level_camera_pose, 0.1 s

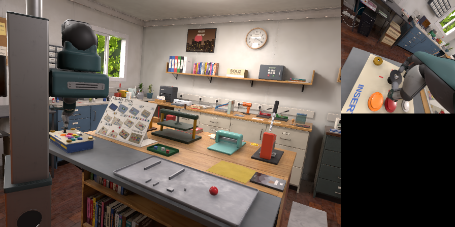R -600 368 1314, 0 100 0, -46 0 89, 19, tips 17 22 107, 17 69 108, 6 43 68. Base. Camera 452, 1 16 99, 100 -9 0
R350592578500600500454500589019t500500500i500500500m500500500 B500500500

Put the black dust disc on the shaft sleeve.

R350594578500600500454500589017t500501499i500497499
